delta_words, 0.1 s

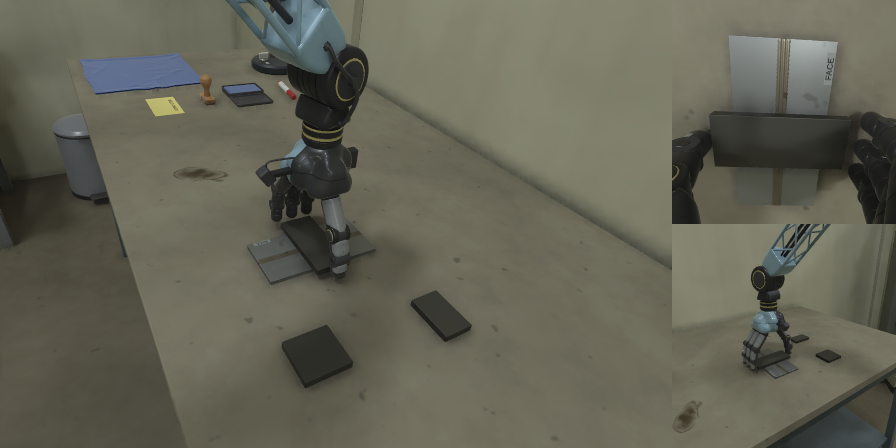R 1 453 595, -1 100 2, -51 -2 86, 146, tips 0 -86 176, 30 84 178, 0 83 178, -30 83 178. Camera 1315, 5 58 81, 100 -9 0

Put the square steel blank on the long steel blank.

R right 1 up 22 near 13 close 18t500505500i500488500m500489500r500489500
